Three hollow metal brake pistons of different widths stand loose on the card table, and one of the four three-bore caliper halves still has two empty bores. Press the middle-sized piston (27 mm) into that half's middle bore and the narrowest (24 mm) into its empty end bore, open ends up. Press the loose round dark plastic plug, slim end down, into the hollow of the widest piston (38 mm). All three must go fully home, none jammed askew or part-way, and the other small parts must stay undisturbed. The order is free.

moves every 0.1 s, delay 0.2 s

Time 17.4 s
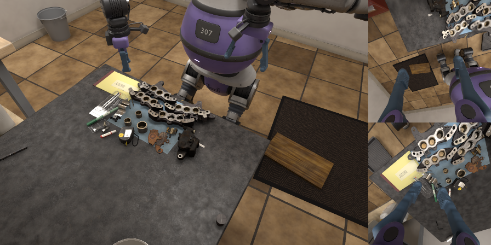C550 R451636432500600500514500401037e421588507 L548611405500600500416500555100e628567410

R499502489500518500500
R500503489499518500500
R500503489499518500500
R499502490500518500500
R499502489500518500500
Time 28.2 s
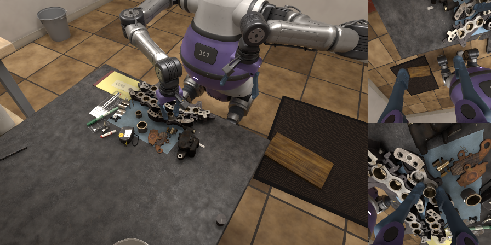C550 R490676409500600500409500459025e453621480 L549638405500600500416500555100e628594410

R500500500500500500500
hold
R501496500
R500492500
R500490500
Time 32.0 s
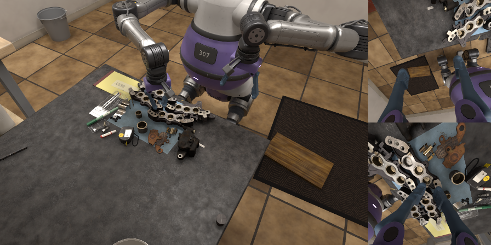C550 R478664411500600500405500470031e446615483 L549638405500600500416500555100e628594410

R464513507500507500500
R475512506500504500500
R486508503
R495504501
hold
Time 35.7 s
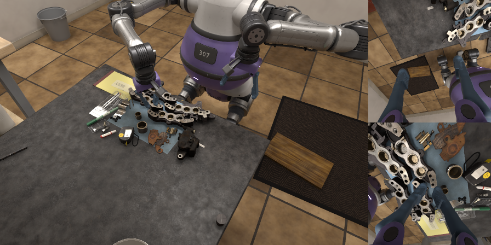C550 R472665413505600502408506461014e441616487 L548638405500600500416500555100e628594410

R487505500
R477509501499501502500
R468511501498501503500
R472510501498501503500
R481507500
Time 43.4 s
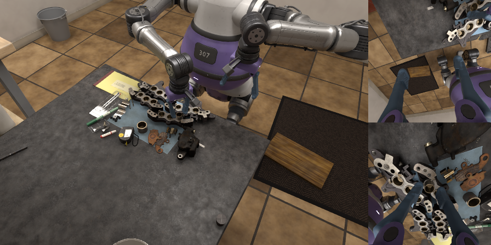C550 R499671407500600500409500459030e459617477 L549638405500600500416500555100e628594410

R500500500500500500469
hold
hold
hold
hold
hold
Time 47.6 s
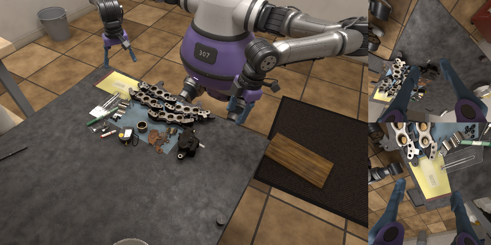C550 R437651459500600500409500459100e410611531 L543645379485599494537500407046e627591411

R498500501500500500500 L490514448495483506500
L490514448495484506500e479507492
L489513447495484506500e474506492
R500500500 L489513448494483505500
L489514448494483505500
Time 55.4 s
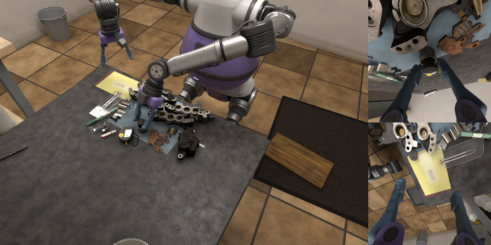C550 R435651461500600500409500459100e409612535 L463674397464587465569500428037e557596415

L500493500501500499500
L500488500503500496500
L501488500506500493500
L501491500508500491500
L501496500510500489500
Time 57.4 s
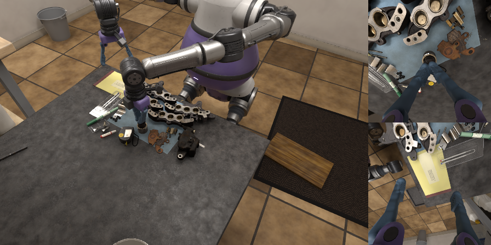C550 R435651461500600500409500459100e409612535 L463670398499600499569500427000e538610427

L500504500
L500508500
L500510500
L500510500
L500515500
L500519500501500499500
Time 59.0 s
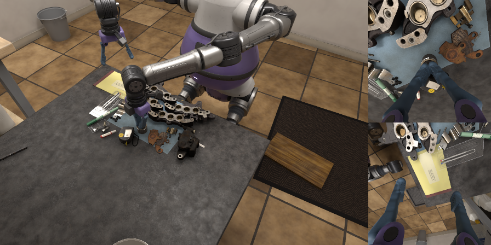C550 R435651462500600500409500459100e409612535 L463678397499600499569500428000e537614428

L502473501
L507459505
L512457508500500500540
L515462509500500500540
L515468510500500500540
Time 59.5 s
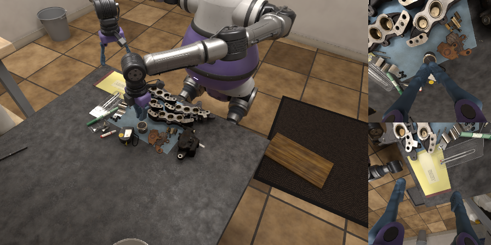C550 R435651461500600500409500459100e409612535 L466665399500600499569500427000e540607425

L512477508501500500540
L507486504501500499540
L503495502501500499540
L501499501500500500537
hold
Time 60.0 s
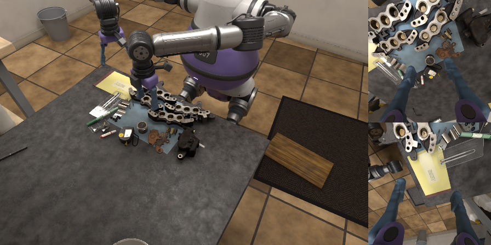C550 R435651461500600500409500459100e409612535 L471651403500600500569500427076e550595420

L500500499
hold
hold
hold
hold
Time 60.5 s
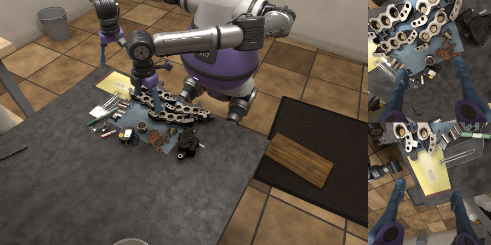C550 R435651461500600500409500459100e409612535 L472651403500600500569500427100e550595420

hold
hold
hold
hold
hold
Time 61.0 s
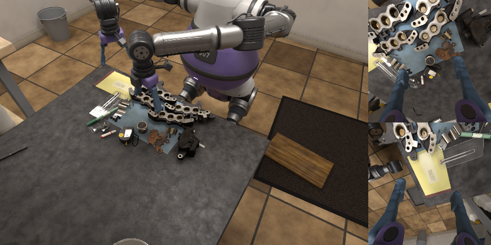C550 R435651461500600500409500459100e409612535 L472651403500600500569500427100e550595420

done
